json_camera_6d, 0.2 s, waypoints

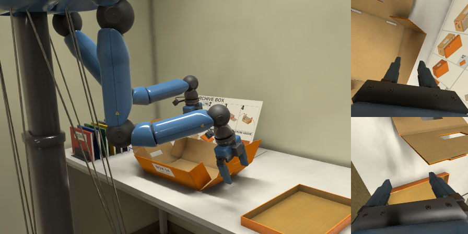R 209 187 1310, 32 86 41, 64 -51 57, 94. L 92 59 1797, 11 95 28, 62 -29 73, 44. Base. Camera 617, -5 -97 -22
{"right": {"position": [0.209, 0.187, 1.310], "rotation": [-0.697, -0.079, 0.712, 0.643, -0.508, 0.573], "gripper": 0.094}, "left": {"position": [0.092, 0.059, 1.797], "rotation": [-0.774, -0.096, 0.625, 0.623, -0.288, 0.727], "gripper": 0.044}, "base": [0.000, 0.000, 0.000]}

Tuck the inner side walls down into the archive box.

{"right": {"position": [0.205, 0.206, 1.314], "rotation": [-0.586, -0.146, 0.797, 0.742, -0.492, 0.455], "gripper": 0.094}, "left": {"position": [0.117, 0.071, 1.803], "rotation": [-0.707, -0.118, 0.697, 0.704, -0.207, 0.679], "gripper": 0.044}, "base": [0.000, 0.000, 0.000]}
